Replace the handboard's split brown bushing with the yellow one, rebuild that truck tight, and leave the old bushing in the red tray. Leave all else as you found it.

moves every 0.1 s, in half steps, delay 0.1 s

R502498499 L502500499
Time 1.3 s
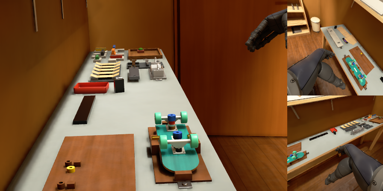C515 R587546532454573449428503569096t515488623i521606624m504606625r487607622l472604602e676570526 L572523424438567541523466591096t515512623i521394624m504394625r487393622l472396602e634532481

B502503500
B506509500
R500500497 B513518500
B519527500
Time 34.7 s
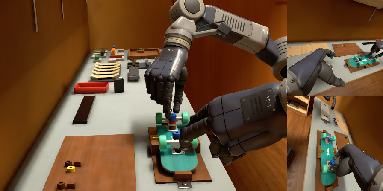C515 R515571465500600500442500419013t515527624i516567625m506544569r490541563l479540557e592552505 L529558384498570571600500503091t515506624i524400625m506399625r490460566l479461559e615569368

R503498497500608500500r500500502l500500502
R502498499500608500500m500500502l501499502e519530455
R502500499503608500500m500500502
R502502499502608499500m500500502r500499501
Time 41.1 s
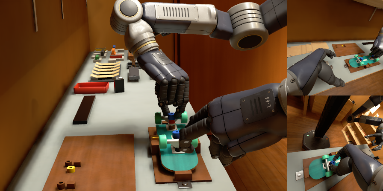C515 R515572464500600500575500434006t516531624i516560625m507545563r490543555l478542551e564530500 L529558384498570571600500503091t515506624i524400625m506399625r490460566l479461559e615569368

R503498497500504500500t499497500i500503500
R503498497500542500500t499497500i500503500
R503498497500584500500t500498500
R503496500500604500500e575560535
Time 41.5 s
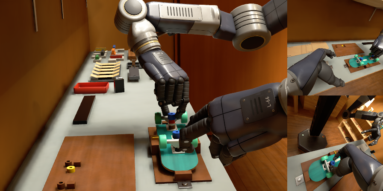C515 R515572464500600500559500419011t515527624i516563625m507545563r490543555l478542551e566531502 L529558384498570571600500503091t515506624i524400625m506399625r490460566l479461559e615569368

R504496502498608501500i500502500m500500502r500499502l500499501
R503496500498608501500i499502500m500499506
R502496499500608500500i499502500m500498507r500499505l501498505
R502496499500608500500i499502500m500499507r500499504l501499504
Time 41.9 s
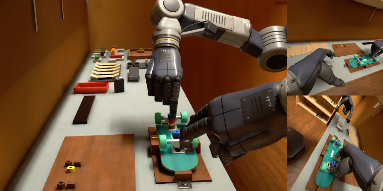C515 R515571465500600500480500402012t515527624i516565625m507544566r490542557l478541552e584546507 L529558384498570571600500503091t515506624i524400625m506399625r490460566l479461559e615569368

R502496499500608500500m500500505r500499507l501499506
R503498497500608500500e554544461
R503498497500608500500m499500502r500499504l500499504
R502498499500608500500m499500502r500500502l500500502
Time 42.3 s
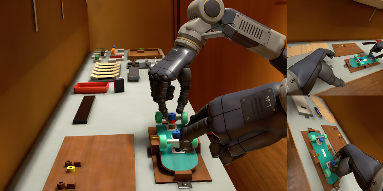C515 R515571465500600500414500449013t515527624i515567625m507543572r490541564l479540558e599558500 L529558384498570571600500503091t515506624i524400625m506399625r490460566l479461559e615569368

R500500497502608499500l500500501
R500502497502608499500
R502502499502608499500
R503502500502608499500e434482475
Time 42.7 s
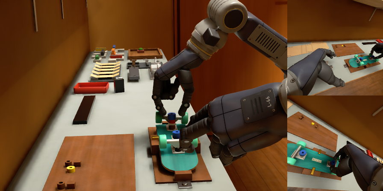C515 R515571464500600499404500529013t515527624i515567625m506543574r490540566l478539559e599563490 L529558384498570571600500503091t515506624i524400625m506399625r490460566l479461559e615569368

R502502499503604500500
R502500499503576500500
R502500499502542499500
R502500499500526497500e479494481
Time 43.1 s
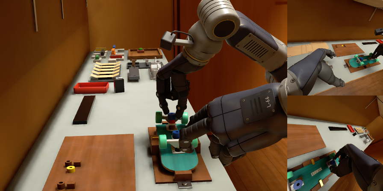C515 R515572464499600500442500582013t515527624i515567625m506543574r490540566l478539559e587559484 L529558384498570571600500503091t515506624i524400625m506399625r490460566l479461559e615569368

R499494498500522500500e492508451
R502496499500522500500e507518420
R504502499502522499500e511516421
R503504500502522499500e506508434
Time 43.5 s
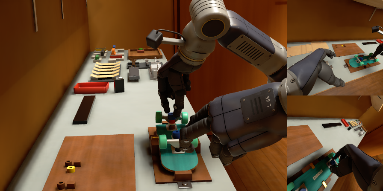C515 R515571464500600499458500591013t515527624i515567625m506543574r490540566l478539559e585561473 L529558384498570571600500503091t515506624i524400625m506399625r490460566l479461559e615569368

R501502502500522500500e501502441
R503500503500522500500e500498445
R501498502500528500500e497492439
R501500502500538500500e491482423
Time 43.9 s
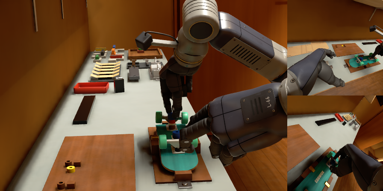C515 R515572465500600500474500597013t515527624i515567625m506543574r490540566l478539559e586562459 L529558384498570571600500503091t515506624i524400625m506399625r490460566l479461559e615569368

R503500500500548500500e489474414
R503500500500552500500e483466417
R503500500502556499500t500504500i500496500e476454420
R501502502502572499500e462430414
